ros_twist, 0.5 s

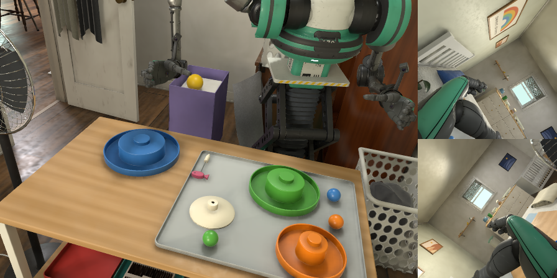R 297 -513 269, 89 42 17, 41 -90 13, 96, tips 15 -12 123, 21 106 124, 4 106 125, -13 107 122, -28 104 102. L 414 86 257, 46 -87 17, -88 -48 -4, 96, tips 15 12 123, 21 -106 124, 4 -106 125, -13 -107 122, -28 -104 102. Base. Camera 1252 -446 655, -84 6 -54, 2 100 7

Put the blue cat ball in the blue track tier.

right_twist: {linear: {x: 0.000, y: 0.000, z: 0.000}, angular: {x: 0.00, y: 0.00, z: 0.00}}
right_gripper: {position: 0.096}
right_thumb: {thumb_x: 0.000, thumb_y: 0.000, thumb_z: 0.000}
right_index: {index_x: 0.000, index_y: 0.000, index_z: 0.000}
right_middle: {middle_x: 0.000, middle_y: 0.000, middle_z: 0.000}
right_ring: {ring_x: 0.000, ring_y: 0.000, ring_z: 0.000}
right_little: {little_x: 0.000, little_y: 0.000, little_z: 0.000}
left_twist: {linear: {x: 0.000, y: 0.000, z: 0.000}, angular: {x: 0.00, y: 0.00, z: 0.00}}
left_gripper: {position: 0.096}
left_thumb: {thumb_x: 0.000, thumb_y: 0.000, thumb_z: 0.000}
left_index: {index_x: 0.000, index_y: 0.000, index_z: 0.000}
left_middle: {middle_x: 0.000, middle_y: 0.000, middle_z: 0.000}
left_ring: {ring_x: 0.000, ring_y: 0.000, ring_z: 0.000}
left_little: {little_x: 0.000, little_y: 0.000, little_z: 0.000}
cmd_vel: {linear: {x: 0.005, y: 0.001}, angular: {z: 0.033}}
